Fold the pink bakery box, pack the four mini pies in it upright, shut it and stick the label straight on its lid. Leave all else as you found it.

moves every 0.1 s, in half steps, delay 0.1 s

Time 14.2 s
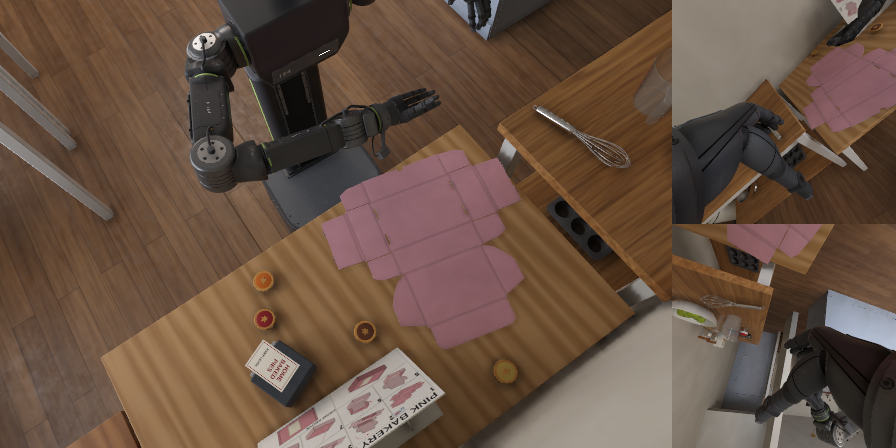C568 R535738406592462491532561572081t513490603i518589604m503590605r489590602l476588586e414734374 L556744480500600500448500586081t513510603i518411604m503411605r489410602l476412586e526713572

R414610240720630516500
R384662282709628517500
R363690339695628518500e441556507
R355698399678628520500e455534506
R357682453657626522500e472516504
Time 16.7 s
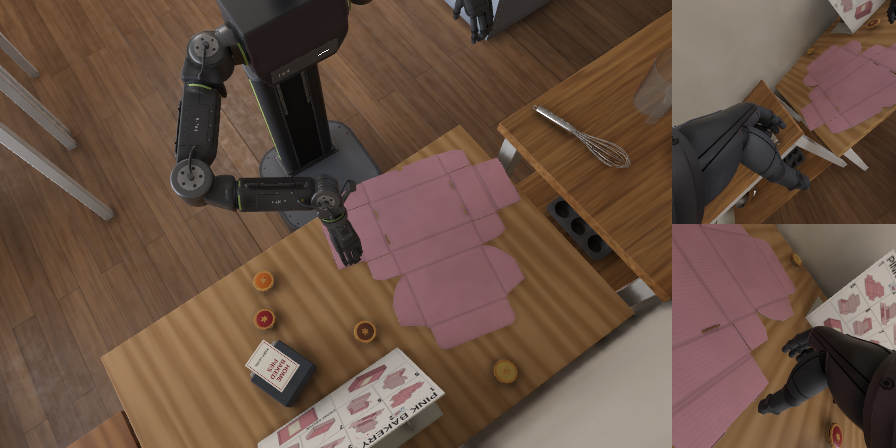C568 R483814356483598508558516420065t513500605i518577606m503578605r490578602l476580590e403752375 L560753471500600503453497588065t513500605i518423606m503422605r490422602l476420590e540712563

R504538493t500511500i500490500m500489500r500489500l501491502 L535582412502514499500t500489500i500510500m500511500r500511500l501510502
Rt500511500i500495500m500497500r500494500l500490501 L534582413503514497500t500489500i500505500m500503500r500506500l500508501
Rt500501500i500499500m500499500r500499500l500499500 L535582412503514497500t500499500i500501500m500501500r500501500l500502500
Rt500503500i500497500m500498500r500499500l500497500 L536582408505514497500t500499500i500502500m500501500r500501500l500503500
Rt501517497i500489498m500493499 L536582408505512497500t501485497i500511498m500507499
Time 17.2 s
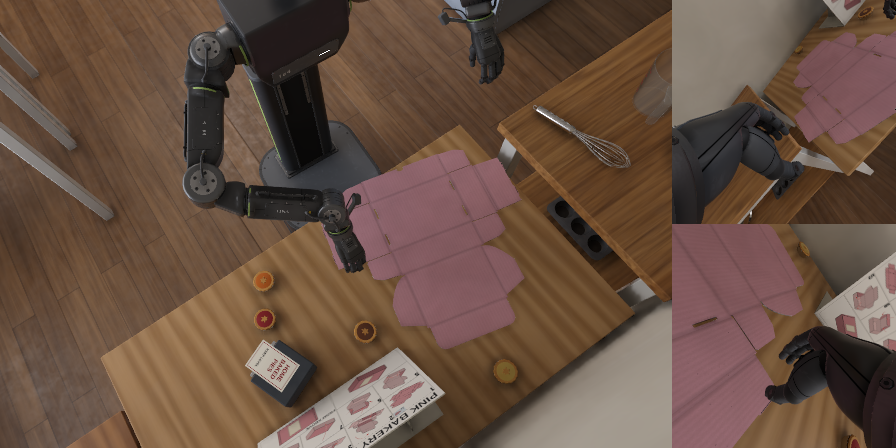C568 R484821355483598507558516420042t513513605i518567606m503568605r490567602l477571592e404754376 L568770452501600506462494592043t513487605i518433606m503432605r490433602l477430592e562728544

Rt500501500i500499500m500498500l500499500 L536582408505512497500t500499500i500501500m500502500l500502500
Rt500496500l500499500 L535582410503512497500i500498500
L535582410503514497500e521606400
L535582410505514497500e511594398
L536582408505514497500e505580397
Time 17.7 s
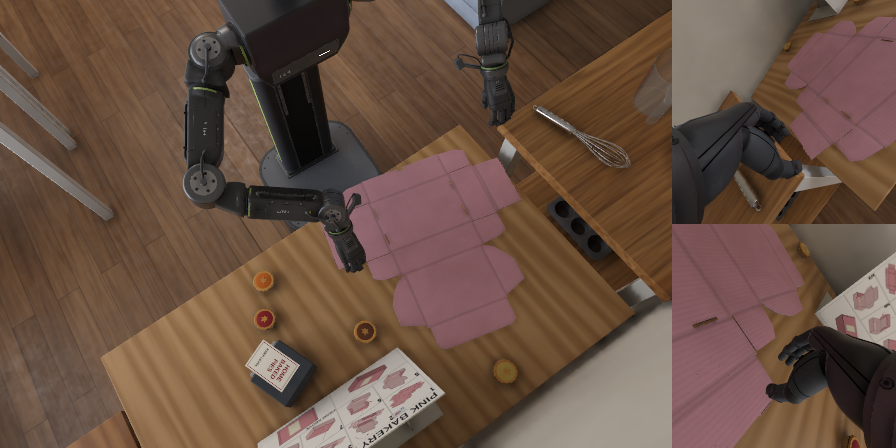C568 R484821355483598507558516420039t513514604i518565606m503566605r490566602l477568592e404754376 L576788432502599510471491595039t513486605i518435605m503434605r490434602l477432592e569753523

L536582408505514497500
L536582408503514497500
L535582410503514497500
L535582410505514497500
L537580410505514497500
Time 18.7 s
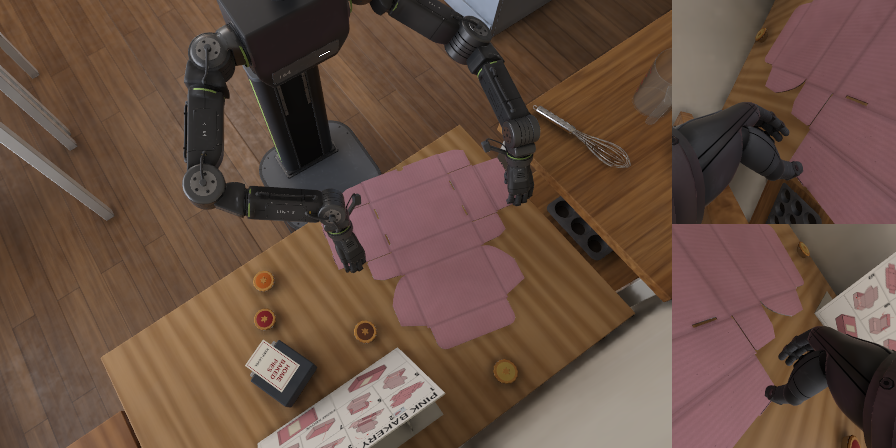C568 R484821354483598508558516420040t513513604i518565606m503566605r490566602l477568592e404754376 L591821396505598517490484598040t513487605i518435605m503434605r490434602l477432592e561770481

R497498503
hold
hold
hold
hold
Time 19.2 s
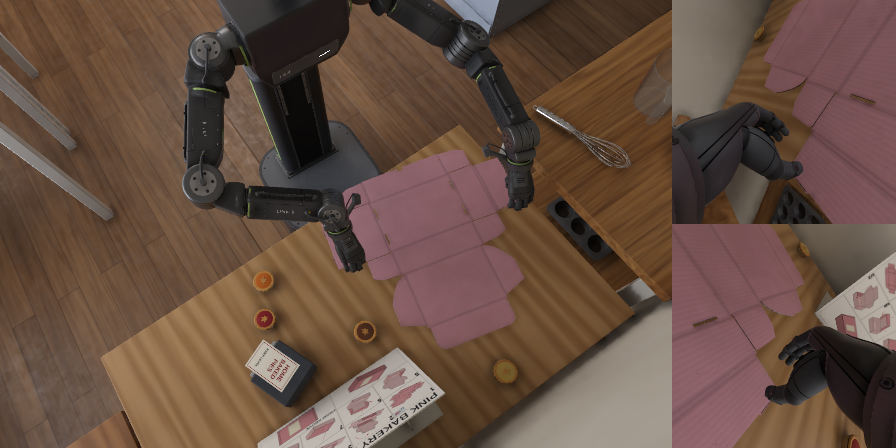C568 R484821355483598508558516420040t513513604i518565606m503566605r490566602l477568592e404754376 L591822395507598517490484598040t513487605i518435605m503434605r490434602l477432592e561770480

L497496503
hold
hold
L498498501
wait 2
R499532498 L498532500
R501562496 L499560498
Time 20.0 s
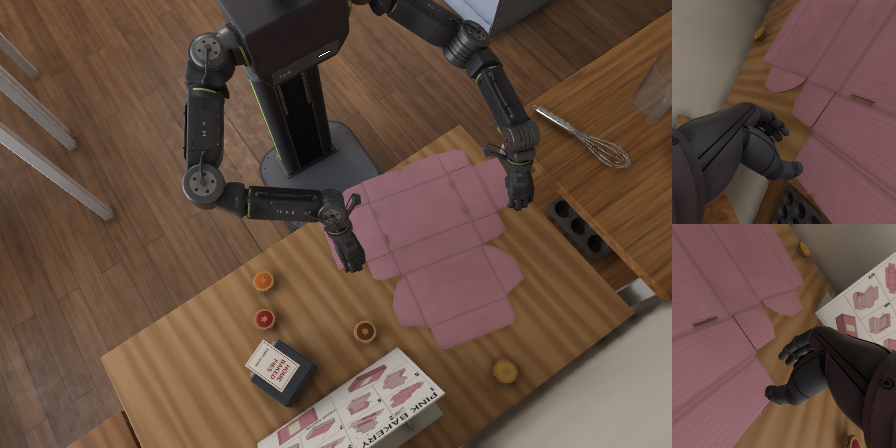C568 R484821355483598508558516420040t513513604i518565606m503566605r490566602l477568592e404755376 L591821395507598516490484598040t513487605i518435605m503434605r490434602l477432592e561770480

R500568498 L497566497
R502548500 L496546499
R501528504 L493528503
R501518506 L493518504
R501512506
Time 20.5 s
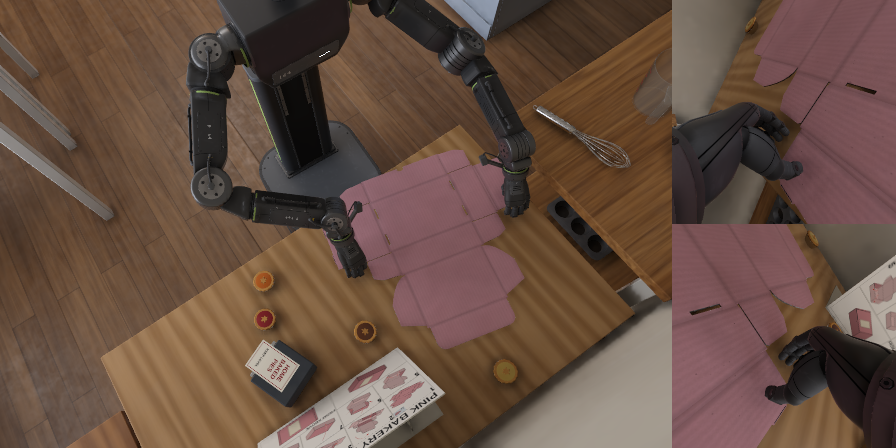C568 R485832354483598508558516420040t513513604i517565605m503566605r490566602l477568592e406760377 L591832395507598516490484598040t513487605i518435605m503434605r490434602l477432592e558774478

L495510503
hold
L498508501
Ri502501500
Li502500501
R500506508 L493506504
R504502517i502501501 L484504509
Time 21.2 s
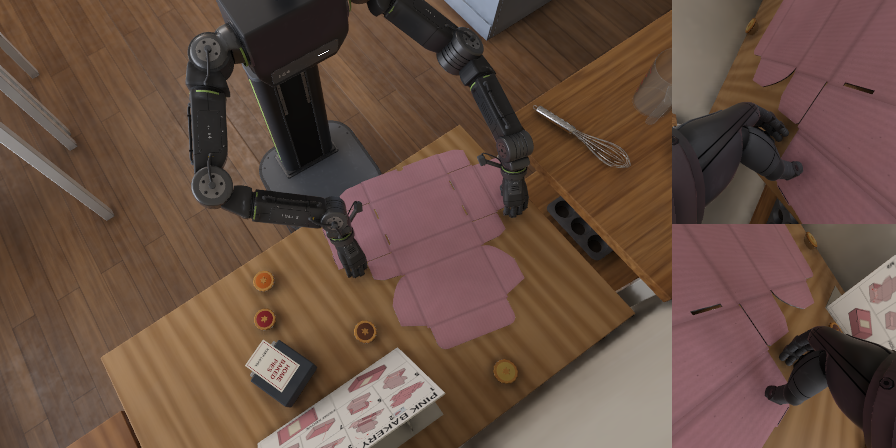C568 R485832354484599507558515420040t513513604i517565605m503566605r490566602l477568592e407761377 L591832395507599515490485598039t513487605i517435605m503434605r490434602l477432592e558774478

R508502527i502501501 L475502511
R512502529e514498501 L470502514
R493502529502496500500e496496499 L461502520502498500500i502499500
R458502529502490500500e457492498 L445504533502494500500
R424504528502484500500e424490499 L430504545502492500500i501499500
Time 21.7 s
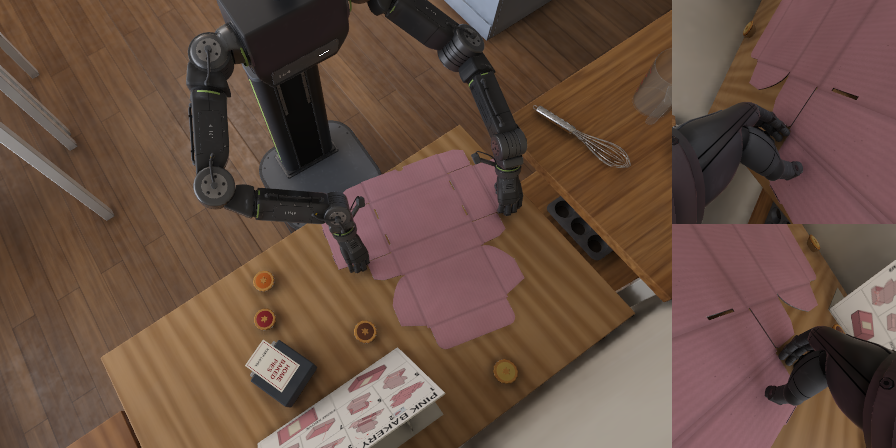C568 R486832359484598507559515420041t513513604i518567605m503566605r490566602l477568592e405760377 L585832397507599516489485598040t513487605i518435605m503434605r490434602l477432592e559776485

R402504527501482502500e405486503 L420502553502490500500
R396504525501480502500e406484507 L416504554502490500500
R396504523501482502500i499497500 L418504553501488502500
R409504520501484502500 L418504551501490502500
R433504515501488502500i499496500 L418504553503490503500i500501500
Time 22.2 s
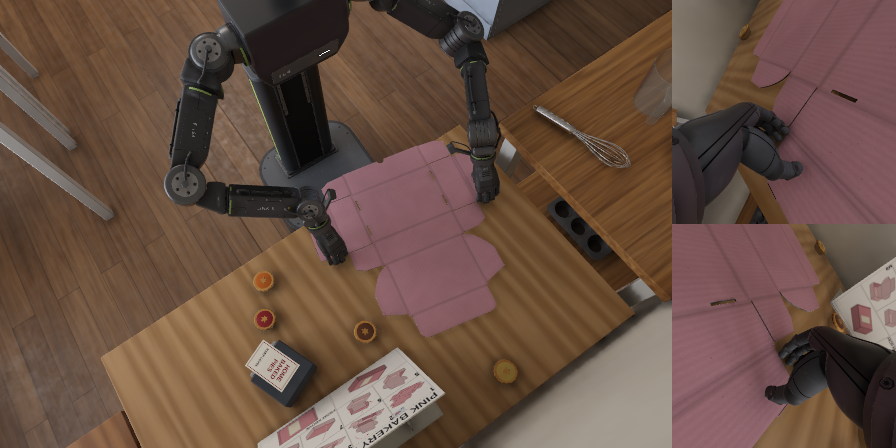C568 R467832364484599504569514429041t513513604i519567605m503566605r490566602l477568592e385757379 L570832407506599516481486597040t513487605i518434605m503434605r490434602l477432592e560778499

R458504511 L418504553503490503500e498504543
Ri499497500 L420504553503488503500e497504540
L427504549502490500500e496504534
L442504540502492500500
L459502527
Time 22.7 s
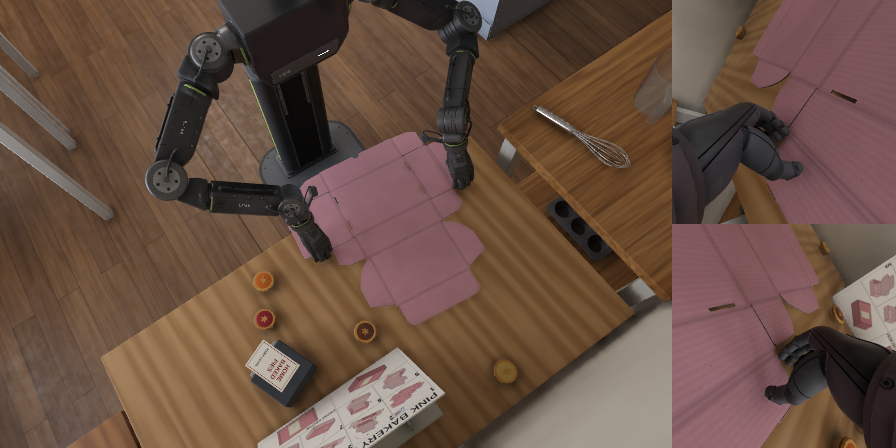C568 R460832365483599504571515432040t513513604i518565605m503566605r490566602l477568592e381756381 L554832418505599516474486595040t513487605i518434605m503434605r490434602l477432592e560779507

L476502515i500501501
hold
hold
Ri500499500 L497504503
Li501501500
R496498499 L498498501t500497500i501505500m500503500r500503500l500502500
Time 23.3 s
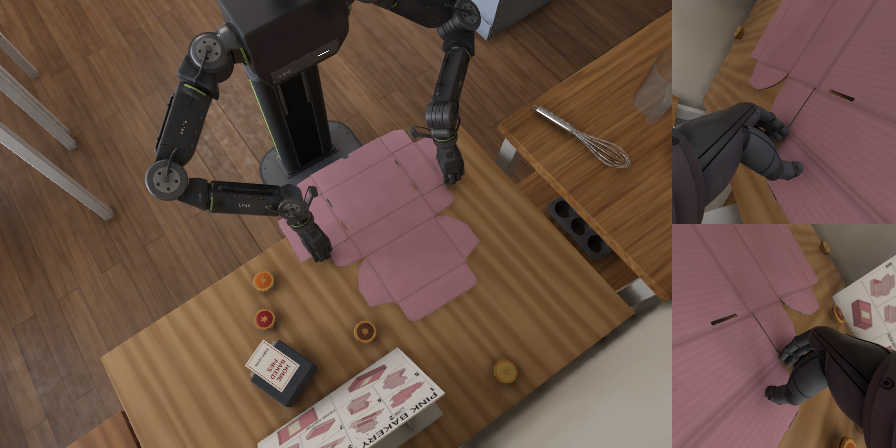C568 R460832365483598504571515432040t513513604i518565605m503566605r490566602l477568592e381756381 L550832420504599516473485595040t513487605i517434606m503434605r490434602l477432592e560779508

R499468485500496498500 L496464489t500495500i501507499m500505500r500505500l500505500
R503438468499492496500 L489428475500500500500t500495500m500505500r500505500e515478469
R507436444495484487500i500501500 L464418471488502499500t500495500i500507500m500505500r500505500l500505500e516474473
R505460425493476478500 L433438480476506499500t500495500m500505500r500505500l500505500e507488489
R504486411490470471500 L407472495466508496500t500495500i500505500m500505500r500505500l500505500
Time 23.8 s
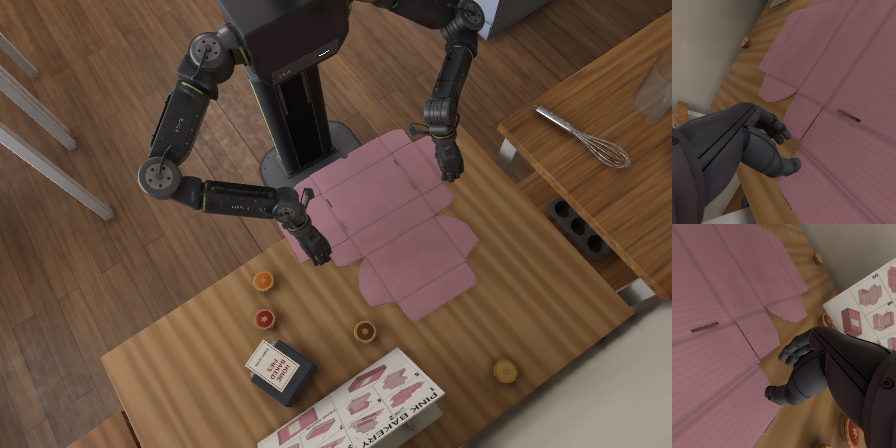C568 R461824357489599501577509437040t513513604i518565605m503566605r490566602l477568592e377751381 L545821416505599511474490596025t513480605i518443606m503441605r490441602l477439592e562776505

R504496404491466467500 L396496507460510497500t500495500i500507500m500505500r500505500l500505500
R504500404489466467500 L390510514458512496500t500495500i500506500m500505500r500505500l500505500
R506500403489466467500 L390516516455512498500t500495500i500506500m500505500r500505500l500505500e452556546
R507498407489470469500e522514495 L396516515458512496500t500495500i500507500m500505500r500505500l500505500
R511494408486472470500e524552503 L402516514460510497500t500495500i500507500m500505500r500505500l500505500
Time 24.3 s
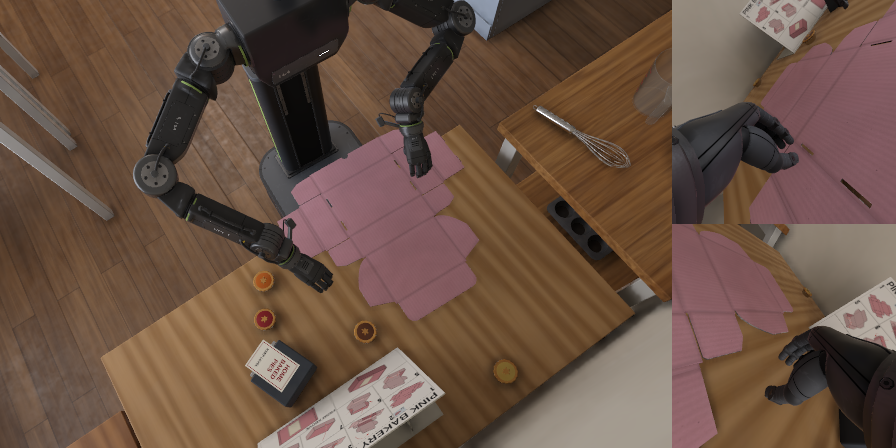C568 R463824337512599495590487459040t513513604i518565605m503566605r490566602l477568592e378750380 L523822417507598481481520596010t513473605i518452606m503449605r490449602l477447592e555785513

R510496412488474471500 L406516515460510497500t500495500i500506500m500505500r500505500l500505500
R510498410489470469500 L400518516458510496500t500494500m500505500r500505500l500506500
R506500428490474471500 L396520515456510496500t500494500m500506500r500506500l500506500
R504500458 L392522516456512496500i500501500m500501500
L409518514462510497500t501488495i499507497m500503498
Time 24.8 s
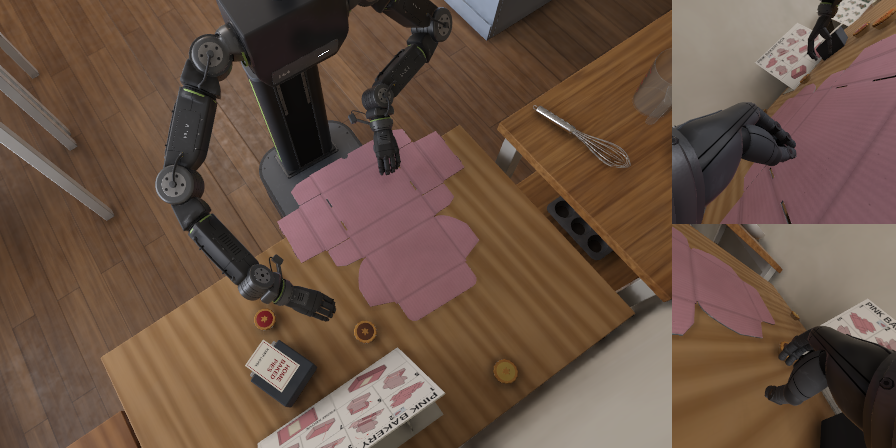C568 R465823320532594493592467478040t513513604i518565605m503566605r490566602l477568592e387766382 L502825419507587452489549587000t513466605i518457606m503456606r489457603l476455592e540797523

L442512511t503477488i498514494m500506496
Lt504471483i498517491m501509495
L493502503t503481491i498512495m501505498
L500500502t502493497i499507498m500502500
Lt501502501i501502500m499500501
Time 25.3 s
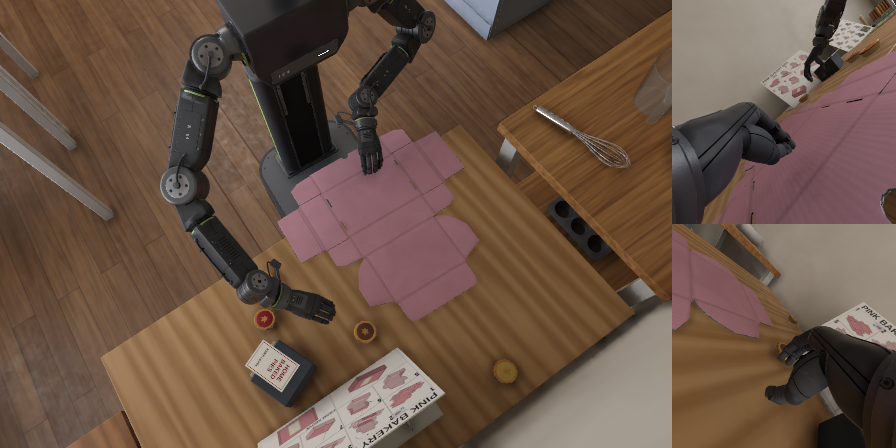C568 R465823319533594492592466478040t513513604i518565605m503566605r490566602l477568592e388766382 L495826419506582443491557582000t511460603i517457606m504457605r490458602l476456592e533800526

Lt501502500i501503499
hold
R501498504 L501500502i500501500
L501500504
hold
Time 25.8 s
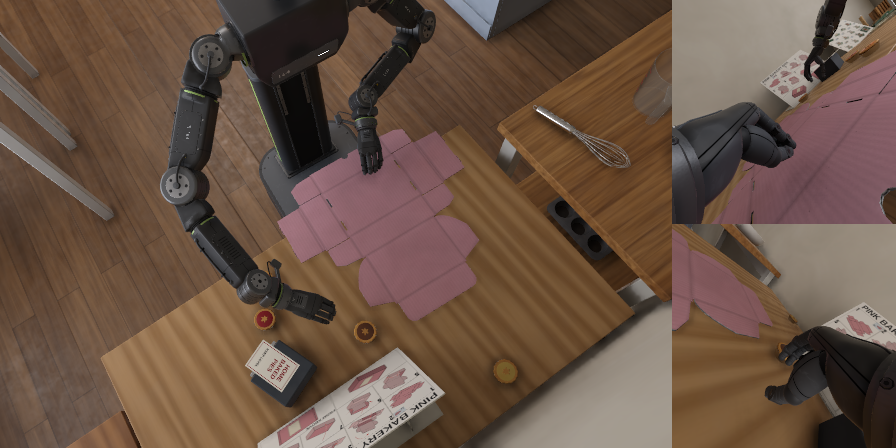C568 R465823320533594492592466478040t513513604i518565605m503566605r490566602l477568592e387766382 L495826420506582443491557582000t511464603i519458606m503458605r490458602l476456592e533800526

L501500504
hold
hold
B496501500
Lm500501499 B485504499
L499498504 B474507499
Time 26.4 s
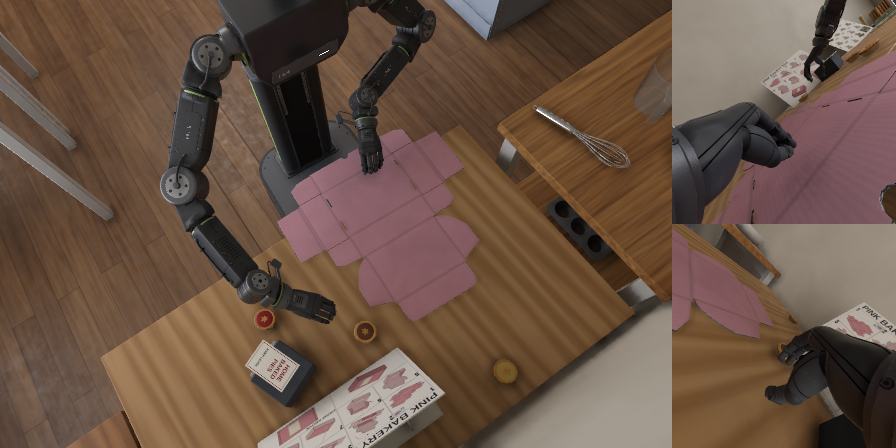C568 R465824320533594492592466478040t513513604i518565605m503566605r490566602l477568592e386766385 L495827421506582443491557582000t512463603i519458606m503458605r490458602l476456592e533800529

B470508498
B477506499
R502500500
hold
hold
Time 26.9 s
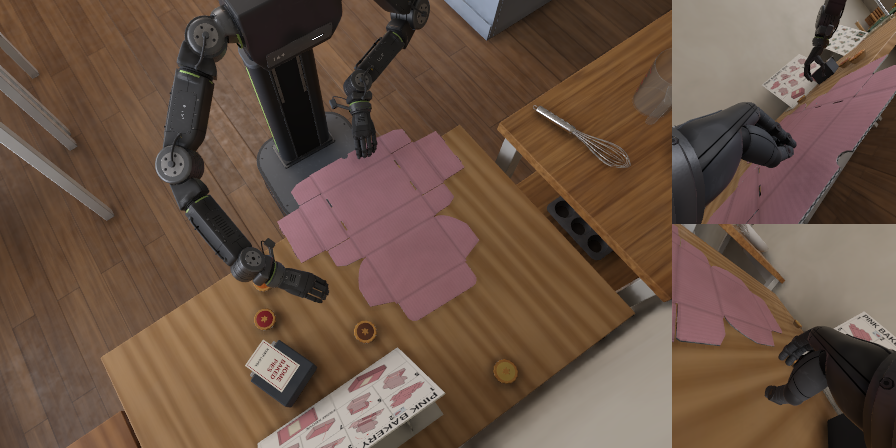C568 R461822332533594491591466478040t513513604i518565605m503566605r490566602l477568592e384766394 L491826432506582442492558581000t512463603i519458606m503458605r490458602l476456592e530800538

hold
hold
hold
hold
hold
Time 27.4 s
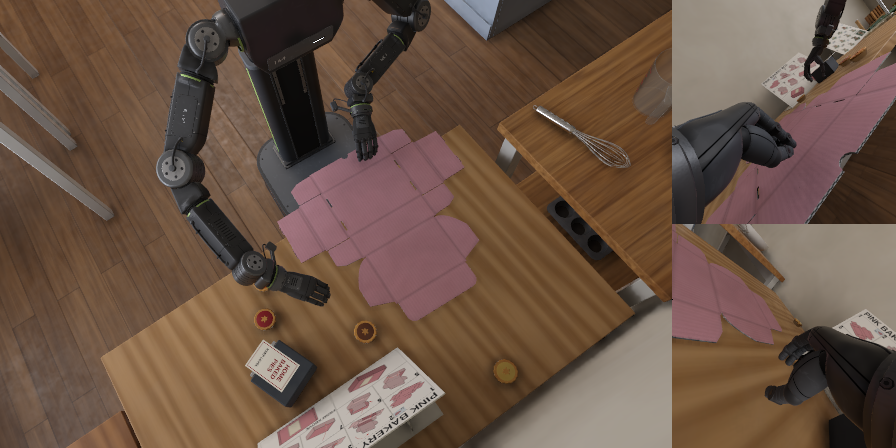C568 R461823331533594492591466478040t513513604i518565605m503566605r490566602l477568592e384766394 L491826431506582443492557581000t512463603i519458606m503458605r490458602l476456592e530800537

Ri500501500
Rt511505501i501508500m500503501
Rt533522495i502527496m500513502r499509501l499502499
Rt544540482i503542487m500542496r498524499l497508498
Rt533554468i504541480m500554484r497539492l493523491
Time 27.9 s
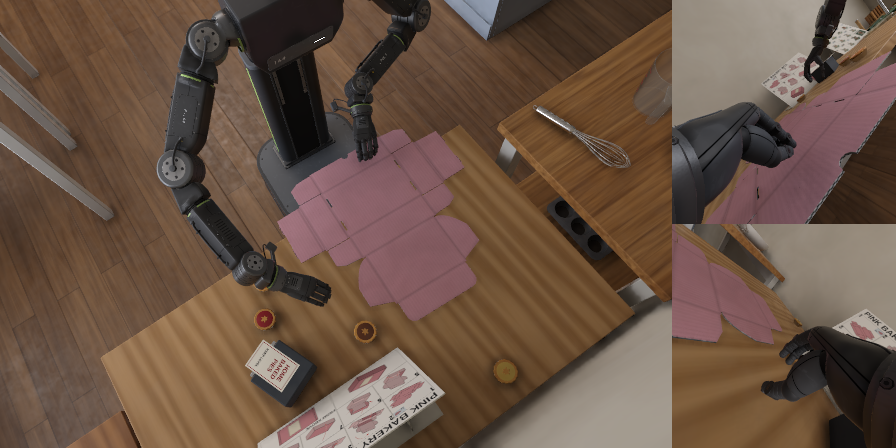C568 R462823331533594492591466478042t535524604i519583604m503574607r489571603l477569592e384766394 L492826431505582443492557582000t512463603i519458606m503458605r490458602l476456592e530800537

Rt504556462m500545479r497541483l491529484
Rt489538472i501511491r498528484
Rt487518488i501507493m500508492l497511491 Lt501498499
Rt492506498m500503497r499507493l499506494
R500500502t496502500r500505495l499504495 L500500502i499502499
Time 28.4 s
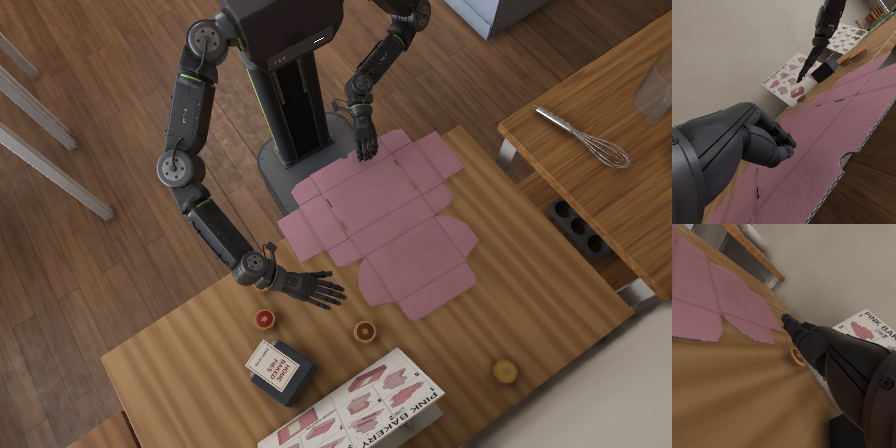C568 R462823331533594492591466478025t550586563i522618584m503627587r486617586l468600575e384766394 L492826431505582443492557582000t512463603i519458606m503458605r490458602l476456592e530800537

R504520501 L499514504
R509544498 L499530504
R511564496500498500500l500501500 L499544504
R512568494t501500500l500500501 L497548503
R509550496l500500501 L497550503
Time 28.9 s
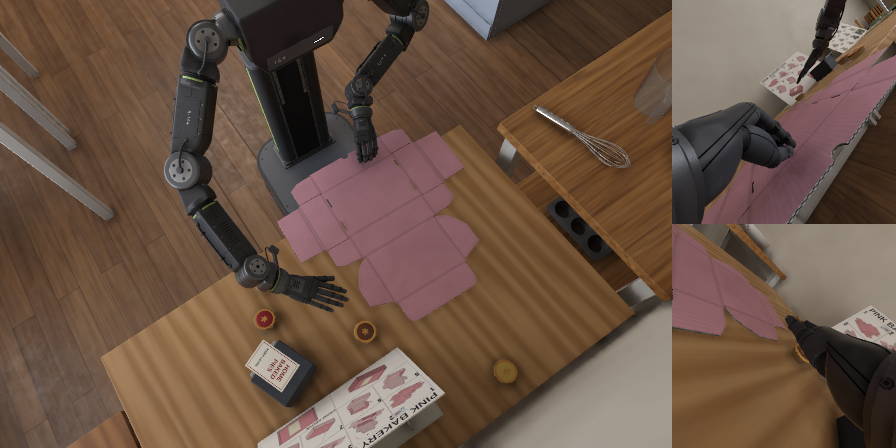C568 R463831330533594492592466479025t547587563i523620582m503629586r486622582l467604571e391772394 L491832431506582443492557582000t512463603i519457605m503458605r490458602l476456592e528801539

R504526499 L497548503
L497536503
R503500505t499500500 Lt502486494i499509496m501504498
R524498512500496500500 Lt505472484i498518491m501508495
R552496524500492500500 Lt507465476i497522488m501511494
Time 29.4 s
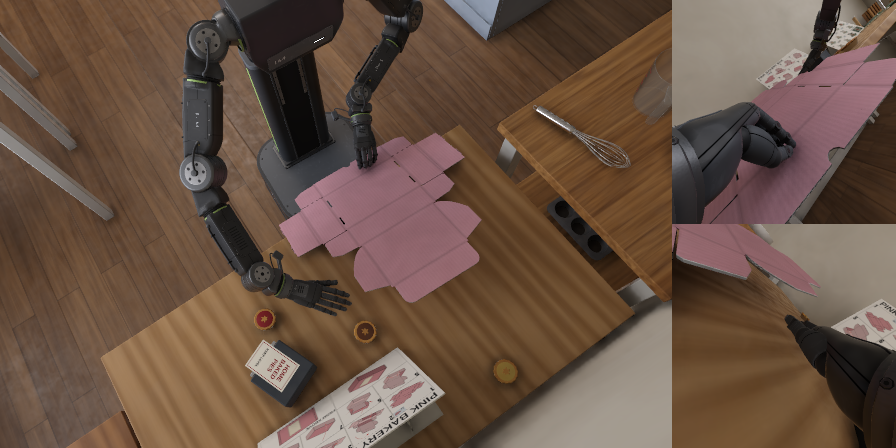C568 R464836330533594492592466479025t547587563i523620582m503629586r486622582l467603572e395774395 L491839431506582443492557581000t512461602i519459605m504458605r489457602l476456592e525802539

R573496531500490500500 Lt507468477
R582496535500490500500 Lt508469478i498520489
R582496535500490500500
R580494537500488500500e553496500 L502496500t506475483i499516492m501510495
R559496528e541494499 L506466493496500499500t504482489i500512495m501508497
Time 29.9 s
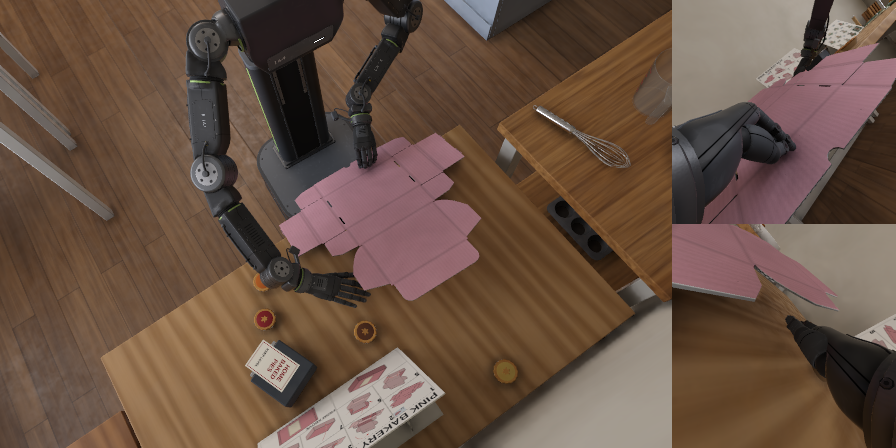C568 R479836336533594495593466485025t547587563i523620582m503629586r486622582l467603572e405774395 L491839431506582443492557582000t511457601i518461604m503457605r490457602l476456592e525802539

L512430482492500500500t502490494i501507497m500505498e528492486
L522422456488500499500t501498497i503502499m500503499e530496466
L533440428486500499500t501503500i503498501m499501500e525502444
L544466406484500496500i500496501e515510427
R500498502 L548486398486500497500e507512424
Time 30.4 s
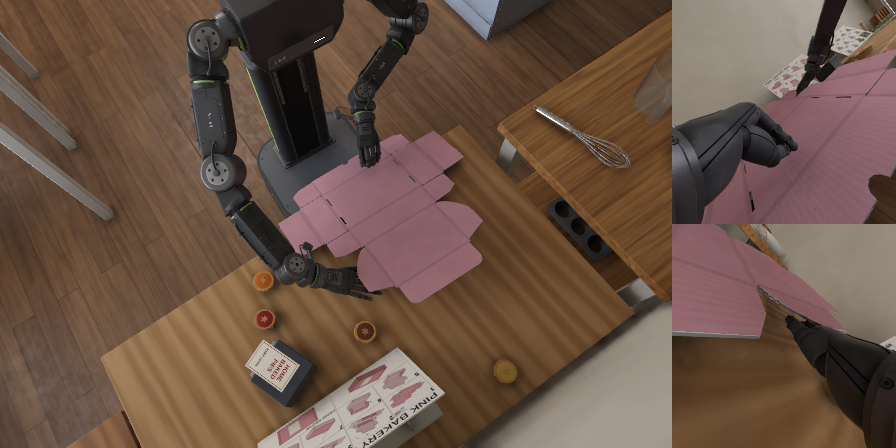C568 R485835338534594496593466488025t547587563i523620582m503629586r486622582l467603572e408774395 L495828423506578438492563578000t511460601i520462604m503457606r490458602l476456592e529802531

L536510426490500498500e494514445
L519532461t500501500e482514473
Ri499500500 L507548489i501497501e472516496
L500552500t500501500e469514503
L500540502m501501499e475512502
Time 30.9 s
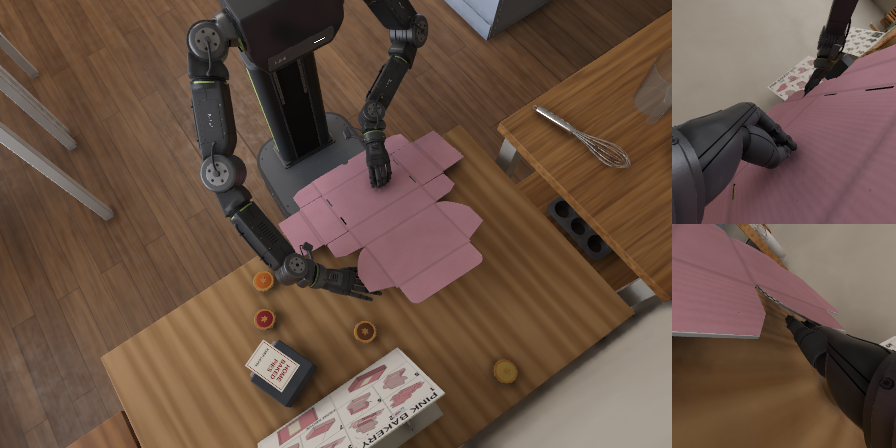C568 R485835338534594496593466488025t547587563i522620582m503629586r486622582l467603572e407774395 L501832410507574433493567574000t510461601i519461604m502455606r490458602l476456592e526805525

L498528501i501500500m501503499r500504500l500504500e485506501
Rt501500499 L498520500501500502500t501499500i500503499m501505498e492504498
Ri501501500 L498518500r500502499e495504497
Rt502501498 Lt502499501i498504499m501505498r501503499e497504497
Rt502501498
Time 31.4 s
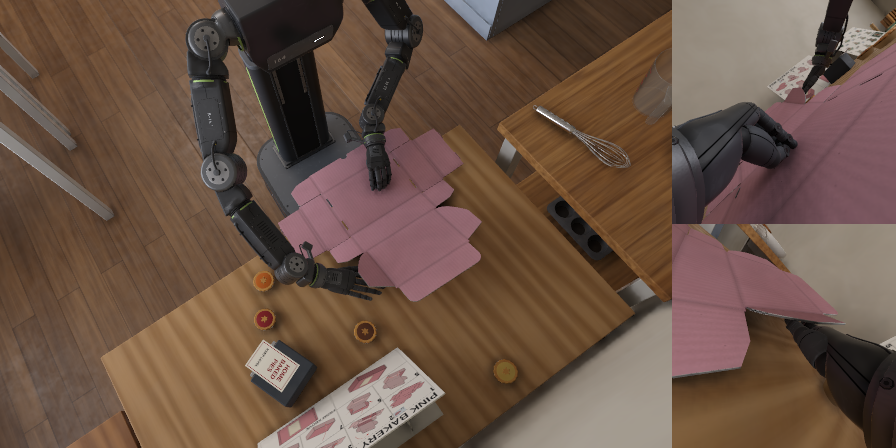C568 R485836338534594496593466488026t547586564i522621581m503629586r486622582l467603572e408774395 L501834410507574433493568573000t510459600i521460605m502454606r489459603l476460592e525806526

R498488508500494498500t501501497 Lt502499501
R495470523501484496500t499502497i500501499 Li498505498
R489454539499474496500 Lt502500501
R486450550499468496500t500501498
R482456560501466496500 Lt503500501i497506498
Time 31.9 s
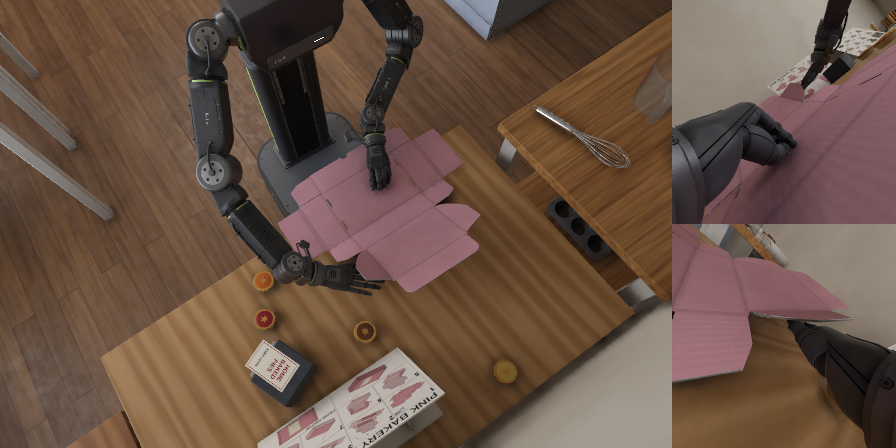C568 R484831342535594498593465497024t542589562i523622580m503629586r486622582l467603572e401772394 L501834411507574433493568573000t510458601i520459605m502454607r489458603l476460592e525806526

R479462563501466496500
R476470566501468496500
R474478568500470498500t507499499
R469490571502472500500t508498500e452490503
R467500572502476500500e450492505
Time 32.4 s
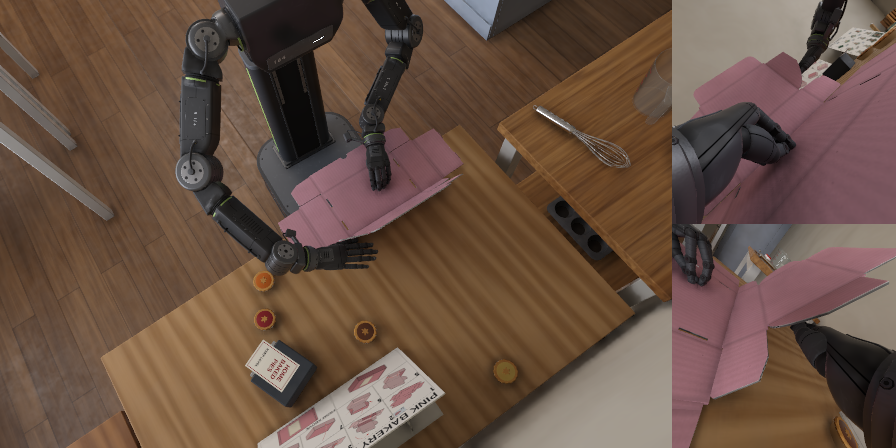C568 R480824356537593507591462518023t541590561i523622580m503629586r486622582l467603572e391771394 L501834411507574433493568573000t510457601i518459605m502454607r489458603l476460592e525806526

R463510572500480500500t509497499
R463520570500484500500t507497500
R464532566500486500500t508496501
R467544562500488500500t507496501
R481534539t506497502
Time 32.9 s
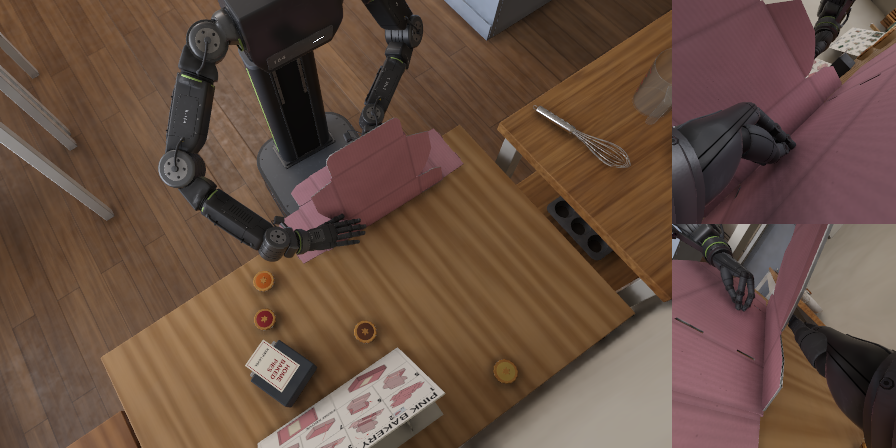C568 R472827371536593512588463530025t547588561i523622580m503629586r486622582l467603572e380772397 L501834411507574433493568573000t510457601i518459605m502453607r489458604l476460592e525806526

R504498493500500500500t505497502
R528466449500508500500t505497502
R545456420500514500500t503498501e555482476
R550468409500520500500t500499501e567484476
R549486404500528500500
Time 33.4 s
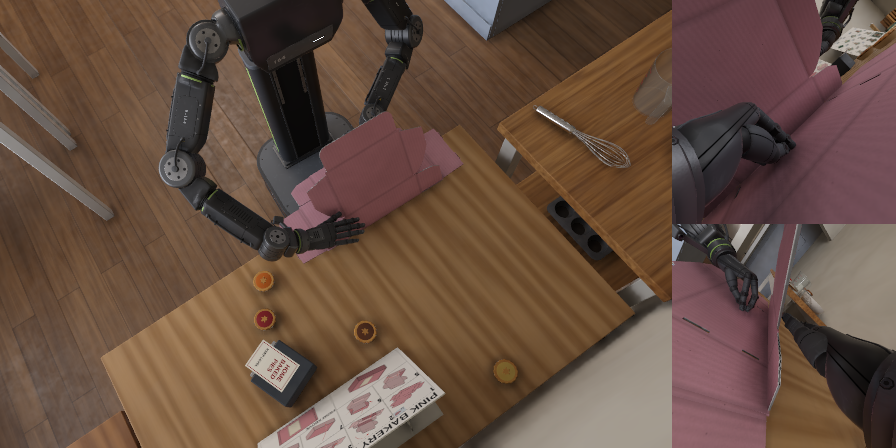C568 R475825366536593511589462527028t552585563i523622580m503629586r486622582l467603572e387770395 L501834411507574433493568573000t510457601i518459605m502453607r489458604l476460592e525806526

R544506406498534501500
R538522408497540503500t499500500
R515526415497532503500t497502500
R475518422497516505500t499501499
R433504435496500509500t496502499
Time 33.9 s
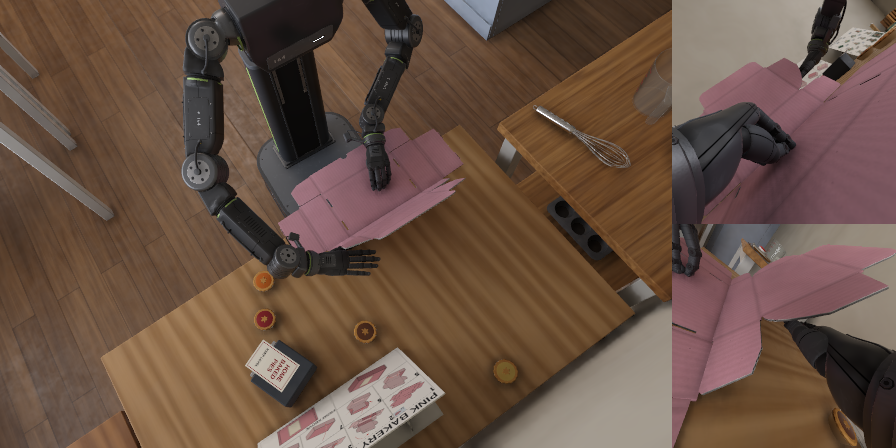C568 R482827346536593503593464506027t550585563i523622580m503629586r486622582l467603572e401771393 L501834411507574433493568573000t510457601i518459605m502453607r489458604l476460592e525805526

R409488450497490512500
R400474471497486512500
R401460494497484512500t499501500e427464489
R404452515497484512500e403460494
R407446530499484512500e395456500
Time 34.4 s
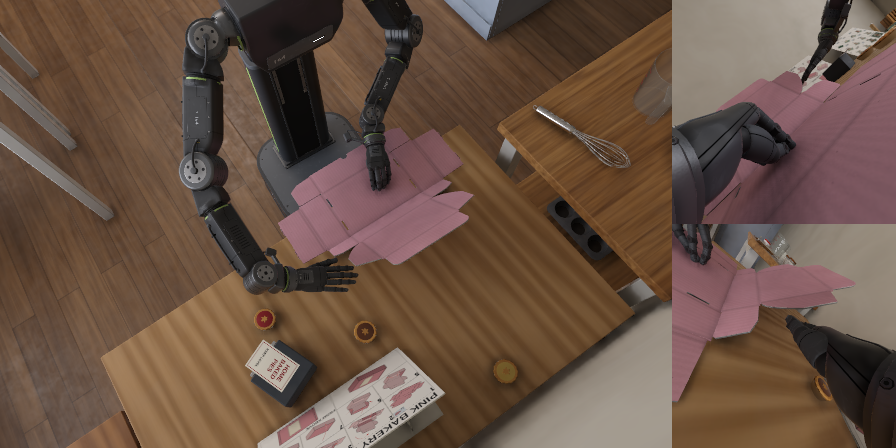C568 R463823339529596503595471514026t547587562i523622580m503629586r486622582l467603572e391765392 L501834411507574433493568573000t510457601i518459605m502453607r489458604l476460592e525805526

R423452531500486510500
R452468522501490506500
Rt501500500
hold
hold
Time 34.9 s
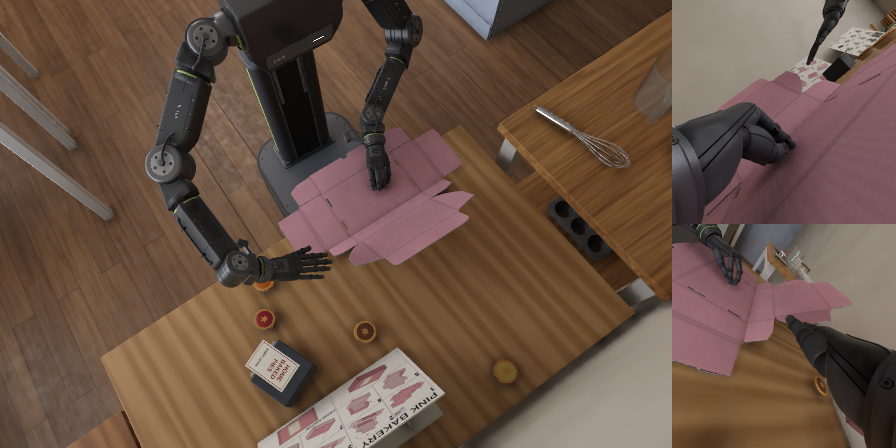C568 R451816344524597505595476522025t547587562i523622580m503629586r486622582l467603572e380761393 L501834411507574433493568573000t510457601i518459605m502453607r489458604l476460592e525805526

hold
Rt499500500
hold
R502502499
hold
Rt498501500
hold
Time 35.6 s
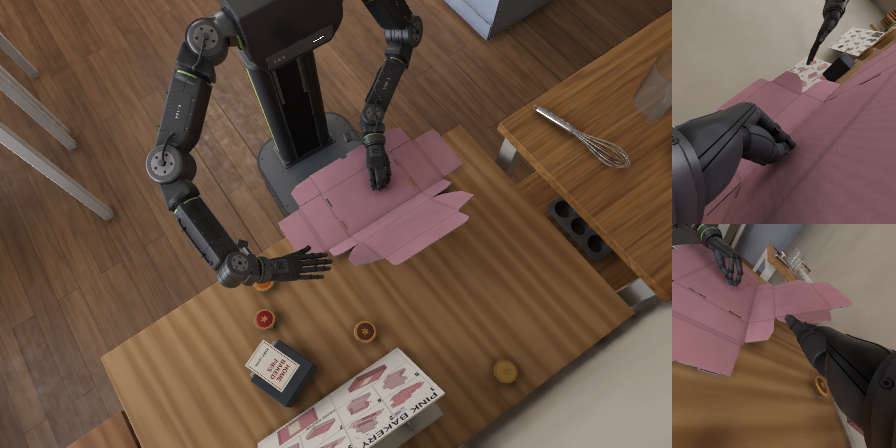C568 R451816343524597505595476522025t547587562i523622580m503629586r486622582l467603572e380761392 L501834411507574433493568573000t510457601i518459605m502453607r489458604l476460592e525805526

Rt501500500
Rt501500500
hold
Rt507495503i499497504m500499501
Rt518476515i498488512m500491508r500496504l500499501
Rt513450531i496479518m500479515r502488511l503496505
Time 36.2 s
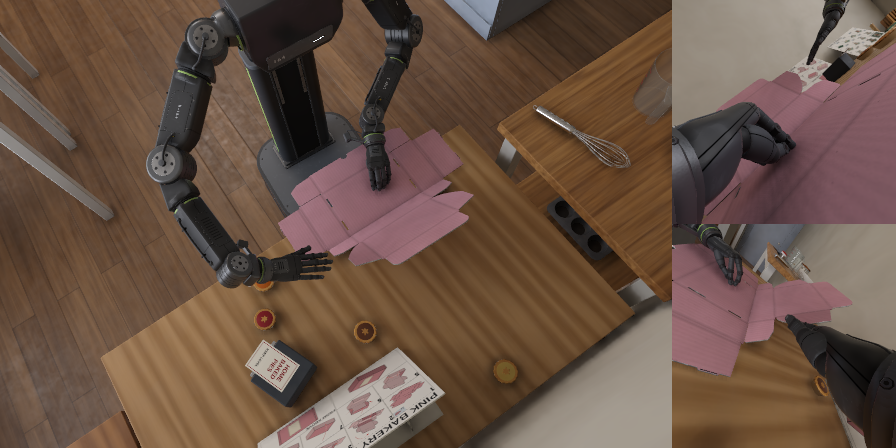C568 R451816343524597505595476522027t551585564i522620582m503628587r486622582l467603572e380761392 L501834411507574433493568573000t510457601i518459605m502453607r489458604l476460592e525805526

Rt488430538i496473519m500469516r503476517l506491509
Rt453428528m500473511l508490510
Rt455450513i499487506m500483505r502485508l507489509
Rt472470500m500491502r501489504l504493505
Rt490486497
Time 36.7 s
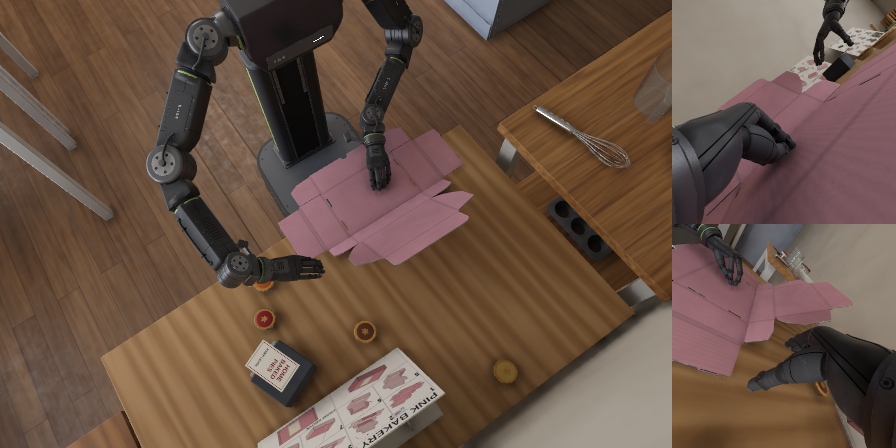C568 R451816343524597505595476522079t522499606i518588604m503593605r489596600l475590584e380761392 L501834411507574433493568573000t510457601i518459605m502453607r489458604l476460592e525805526

R502502500t493500499i500498500m500496500r500493502l501497502
R514514503500496500500t495509500i500494500m500492499r500491501l501494503
R529528507500494500500t497513501i500491500m500489500r500487500l501491505
R541540509500492500500t499511500m500488500r500488500
R544544512500490500500t499505500i500493499m500489500r500490500l500495503
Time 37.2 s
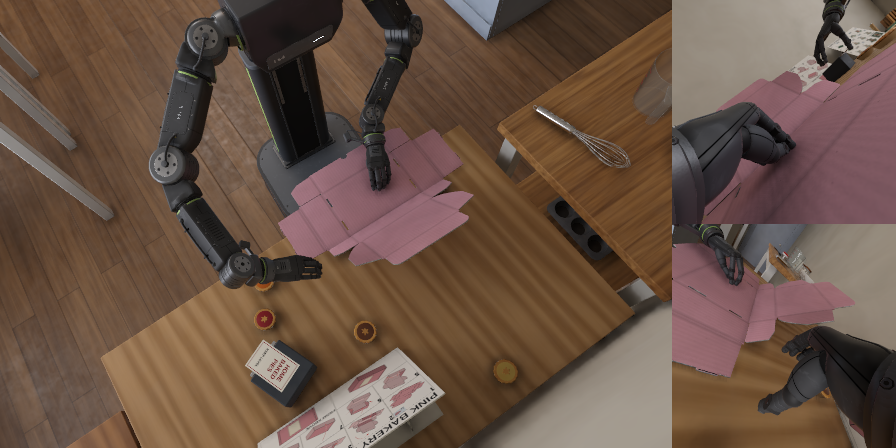C568 R454819344524597506594476524065t513501605i518577606m503581605r489580602l477582589e385763392 L501834411507574433493568573000t510457601i518459605m502453607r489458604l476460592e525805526

R544544512500490500500t500504500i500497500m500495500
R546542515500490500500t500502500i500501500m500500501l500495501
R551534526t500508500i500499500m500499500
R554522543t500501500i500499500
R532502557500500498500t500504500e464502506
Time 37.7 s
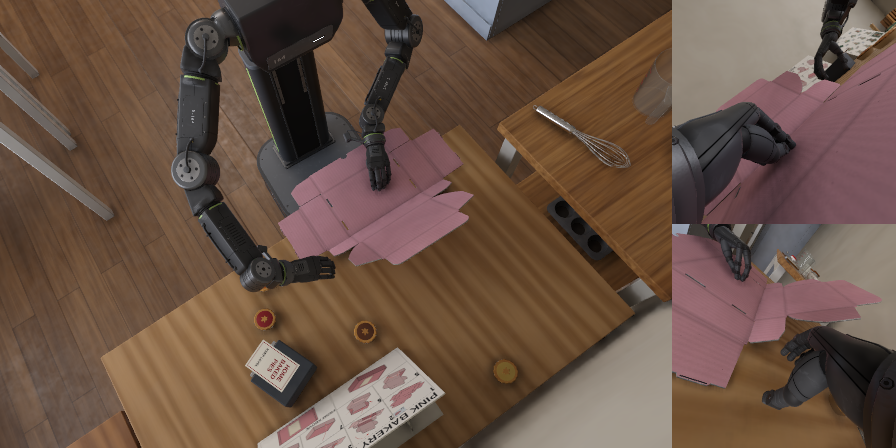C568 R464827347523597508592476530052t513509605i518574606m503574606r489573602l477574591e394768392 L501834411507574433493568573000t510457601i518459605m502453607r489458604l476460592e525805526

R501484566501500496500t500497500i500499500e428492508
R479478573502500492500e409488514
R475480582502500492500
R488484588504506493500
R504486589503514497500i501500500
